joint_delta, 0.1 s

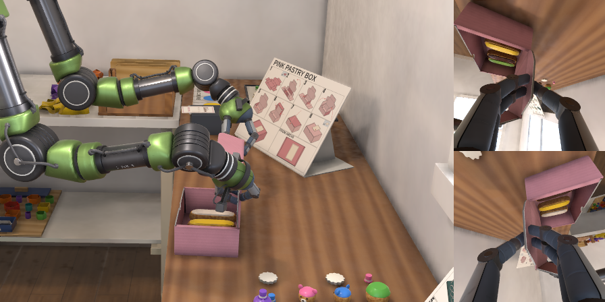R joints 12 8 95 34 -59 -163, 614 -179 1034, 17 68 -71, -96 29 4, 0, tips 0 -8 145, 12 6 146, -12 8 147. L joints 3 11 92 31 -56 -159, 632 109 1033, 13 -69 -72, 97 22 -4, 0, tips 0 7 144, 12 -6 146, -12 -10 146. Torso joints 776. Base. Camera 530 -1617 1690, 3 93 -36, 100 -3 3

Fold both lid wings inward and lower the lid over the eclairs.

R500499501499500501500t500518490i500486493m500482491 L472447567373542666500t500482490i500514493m500516492 B500500500
